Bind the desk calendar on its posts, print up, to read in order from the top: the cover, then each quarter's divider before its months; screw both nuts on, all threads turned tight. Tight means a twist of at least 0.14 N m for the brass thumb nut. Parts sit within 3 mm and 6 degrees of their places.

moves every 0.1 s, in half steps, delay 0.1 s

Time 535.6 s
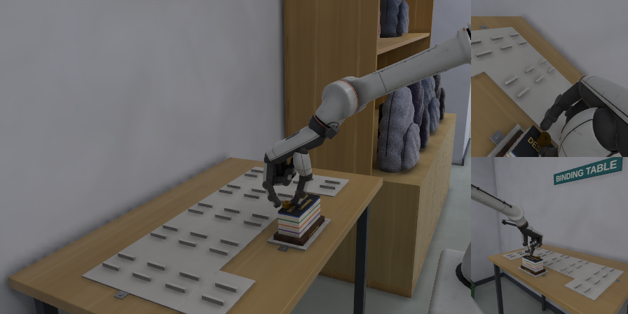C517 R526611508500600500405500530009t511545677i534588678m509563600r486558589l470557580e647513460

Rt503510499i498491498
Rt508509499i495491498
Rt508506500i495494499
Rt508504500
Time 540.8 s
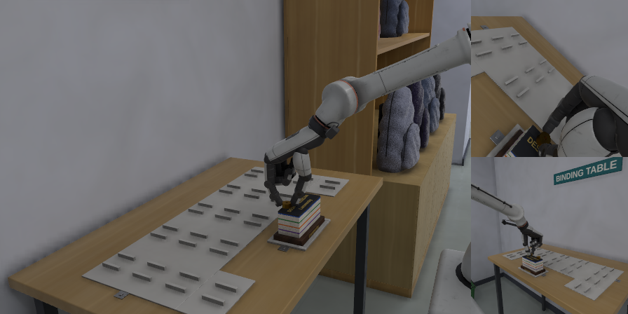C517 R526612508500600500404500529006t517547676i523586678m509563600r486558589l470557580e647513460

Rt506496500i499504499
Rt506495501i499505500
Rt503496500
Rt500498500
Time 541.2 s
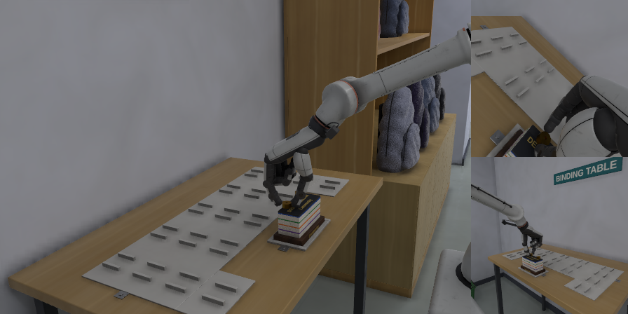C517 R526612508500600500405500530012t523543676i522590678m510563600r486558589l470557580e647513460

hold
Rt499500500
Rm500500501r500500501l500499501
Rm499499505r500500503l500500502
Rm499498506r500499504l500500502
Rt499500501m499499504r500500503l500500502
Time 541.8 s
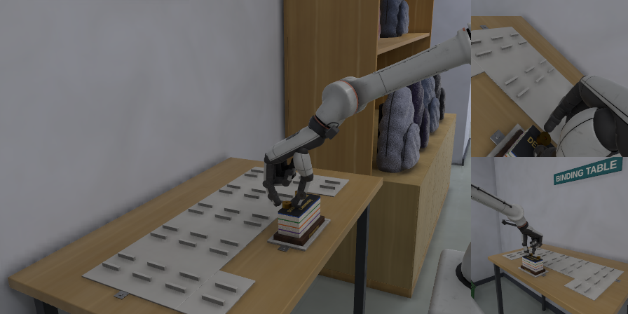C517 R526612508500600500405500530013t522542676i522591678m509562603r486558591l469557581e647513460

R500500500r500499502l500499502
R500502500
Rt499500500l501499501
Rl501499501
Rl501499501
hold
R502502500t500504500i500497500
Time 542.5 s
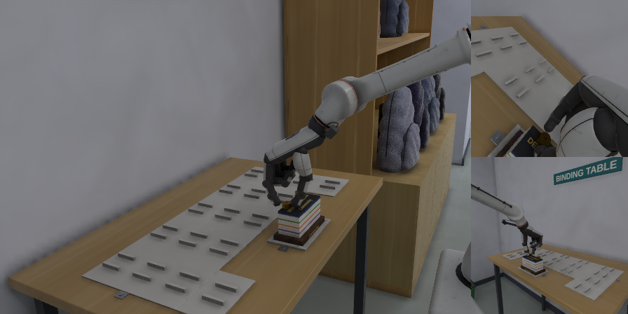C517 R526612508500600500405500530013t522542677i522591678m509562605r486557594l470555584e647513460

R504502501t500506500i500495500
Ri501495500
Rt500506500i501495500
R502502500t500505498i501495498
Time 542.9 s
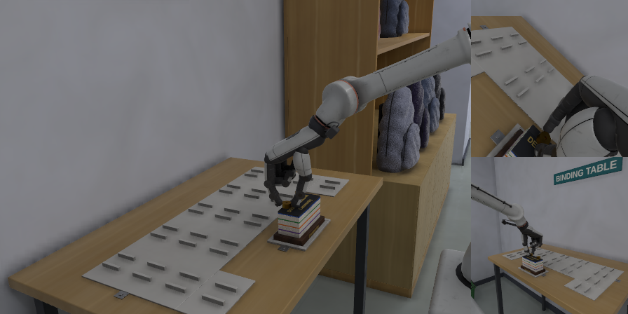C517 R526611508500600500405500530008t522546677i523588679m509562605r486557594l470555584e647513460

Rt501514495i501486495m500500496r500501497l500501497
Rt502522492i503478492r500500496l501501496
Rt502523492i503477492m500500495r500500496
R502500500500502500500m500500495r500500496l501501496
Rr500500496
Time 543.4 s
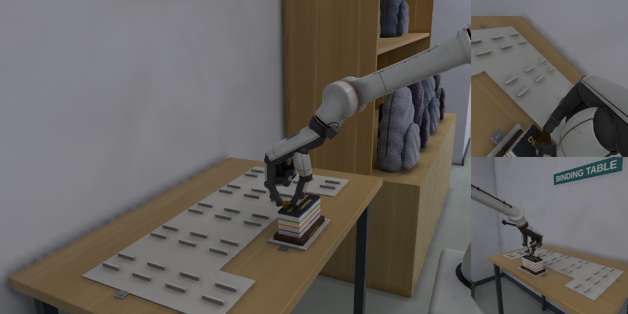C517 R526612508500600500405500530005t522548676i522587678m509562601r486557590l470556581e647513460

R502498500500500500500m500500496r500500496l501501497
Rm500500496r500501496l500501497
hold
Rm500500496r499501496l500501497
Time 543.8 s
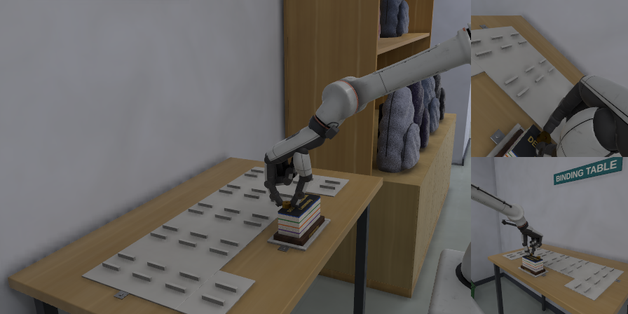C517 R526612508500600500405500530005t521548676i522587678m509563596r486557585l470557577e647513460

Rm500500496r499501496l500501497
hold
Rm500501497r500502498l500501498
R502500500500504500500
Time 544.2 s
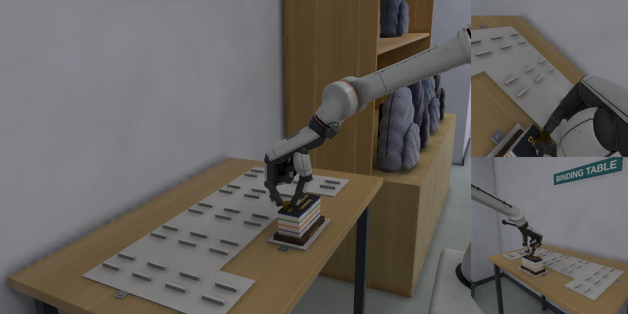C517 R526612508500600500405500530006t521548676i522587678m509563592r486558581l469559573e648513460

R502500500500516500500
R502500500500528500500m500501499r499502499
R502500500500534498500
R502500500500536498500t503520494i503480493m500500499
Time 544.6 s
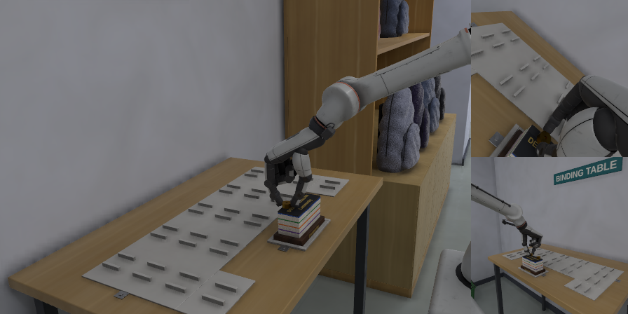C517 R526612508500600500409500541006t520548676i522587678m509564590r486560580l469559572e648513460

R502500500500536500500t505522493i504478492
R502500500500534500500
R502500500500532500500
R500500500500532498500
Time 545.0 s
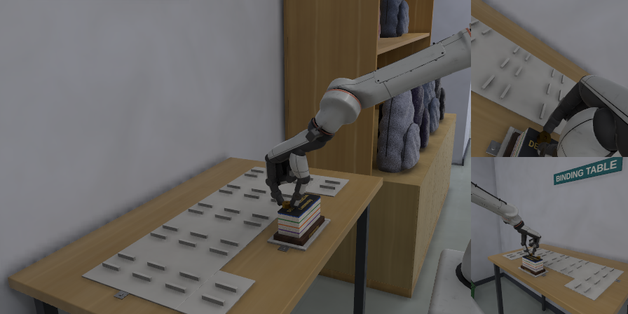C517 R526612508500600499422500563005t519549676i523586677m509564589r485561579l469560572e649513461

R502500500500532498500
R502500500500530500500
R502500500500528500500t509522493i502480493
R502500500500528498500
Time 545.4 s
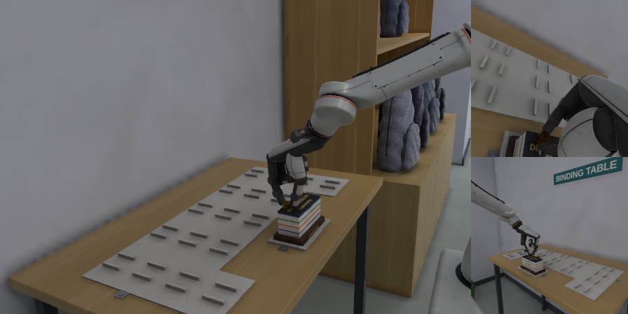C517 R526612508500600499439501579004t516549675i523585677m509564589r485561579l469559572e646513462

R502500498500528498500t511522493
R502500500500528498500
R502500500500526498500t513522493
R502500500500524500500
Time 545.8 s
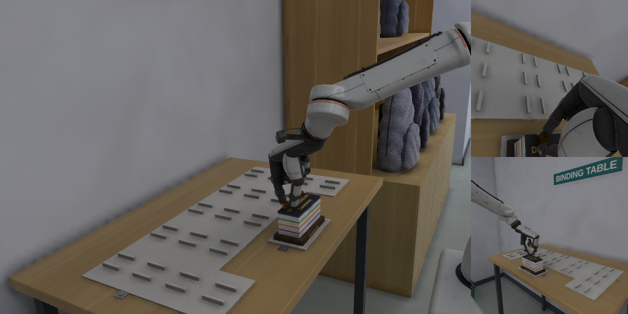C517 R526612508500600499457501590004t516549675i523585677m509564589r485561579l469559572e642513464

R502500498500526500500
R502500498500524498500
R500500500500514498500
hold
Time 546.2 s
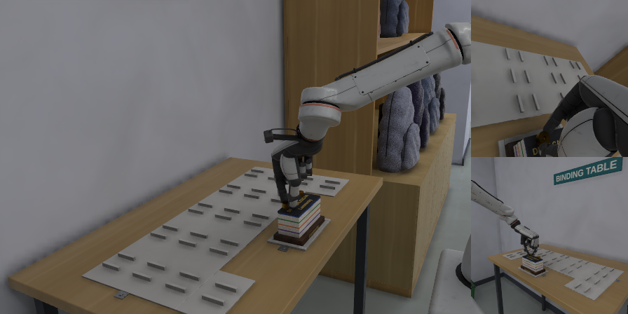C517 R527612508500600500474500597004t517549675i522585677m509564589r485561579l469559572e637513464

R496500499
Rt512521493i503482494
R496500499500502500500
R496500499500514500500
R496500499500524500500
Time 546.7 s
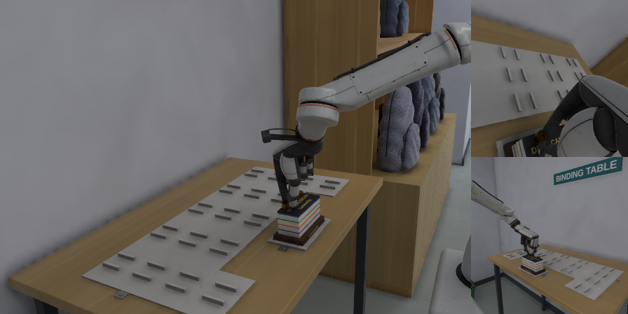C517 R527612508500600500477500597003t519550676i522585677m509564588r485561579l469559572e637513464

R496500499500524500500
R496500499500522500500
hold
R496500499500504500500
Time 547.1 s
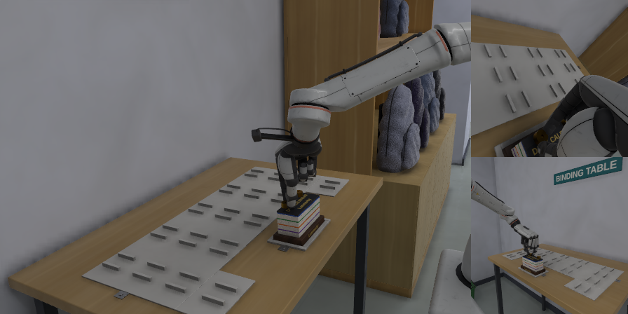C517 R527611508500600500494500600002t519551675i523584677m509564588r485561579l469559572e632513465

Rt512520493
hold
R500500500
hold
hold
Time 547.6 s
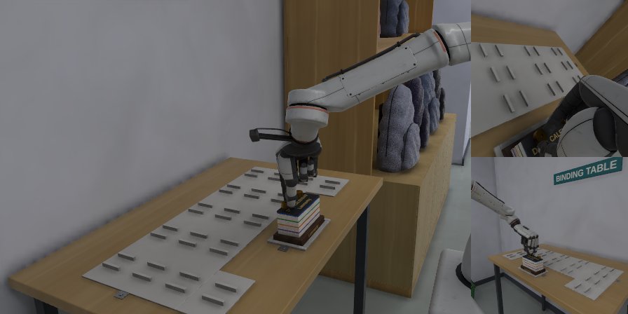C517 R528611508500600500496500600002t520551675i523584677m509564588r485561579l469559572e631513465

Rt512520493
Rt510516495i501486496
Rt504506498i501495498
Rt500499500i500501500
Rt500499500
Rt501498500i500502500
Ri500502500r501500500l499500500
Rt502494500i500506500m500499502r501499501l499499501
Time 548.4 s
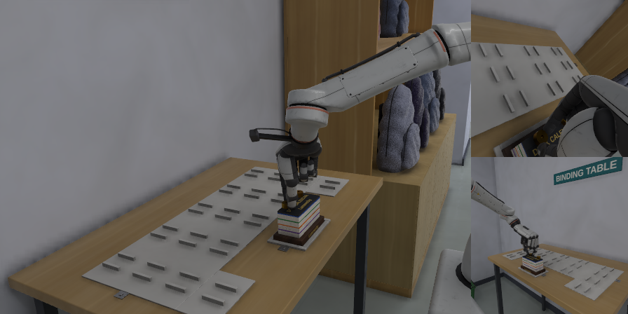C517 R528612508500600500496500600006t518548676i523586677m509564589r485561579l469560572e631513465

Rt503487501i499513501m500498507r501498506l500498505
Rt503485501i499513501m500499506r500498505l502496506
Rt502491501i499506501m500499510r499498509l501499506
Rt501495500m500499508r499499506l501500503
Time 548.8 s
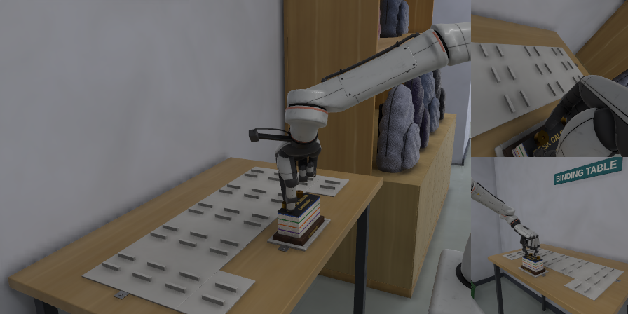C517 R527612508500600500496500600024t521535676i522599678m509562595r486559585l469556577e631513465

Rt500498500m500500504r499500505l501500502
Rm500500503r500500503l501500502
R500498500t500501501m500500503r500500503l500500502
R498498500t500503500m500500503r500500503l500500502
Rm499501503r500499502l500500502
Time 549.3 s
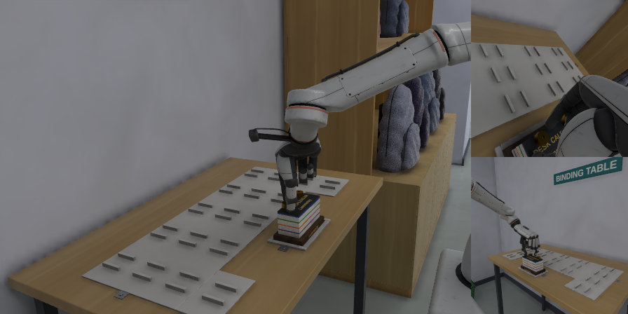C517 R527611508500600500496500600026t522532677i522598678m509561602r486558591l469557581e631513465

Rl501500502
Rl501500502
Rm500500501
Rt499501500i499497500l501499501
R502498500500490500500i500497499
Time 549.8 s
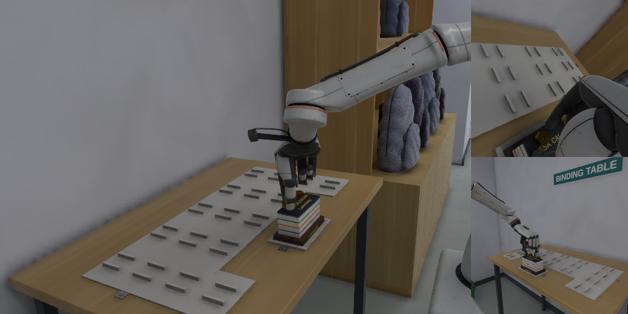C517 R527611508500600500496500600024t522535676i522598678m509562605r486557594l470556584e631513465

R502498500500480500500t500508499i501490498m500500498r500501498l501500499
R502498500500476502500t500503500i500498500m500500501r500501500l500500501
R502498500500476502500t500506499i500494499m500500499r500500499l500500499
R502498500500476500500t501512497i501487497m500500496r500500496l500500497
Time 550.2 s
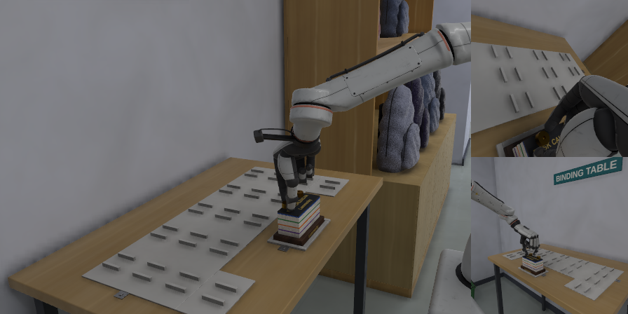C517 R527611508500600500483500599015t522540676i522592677m509561604r486557593l470556584e634513465

R500498502500476502500t500499501i500501501m500501501r500500501l500500501
R502500500500476502500i499506501r500500502
R502498500500476502500t500492502i499509502m500500503l500500502
R502498500500476500500i499503500m500500501l501500501
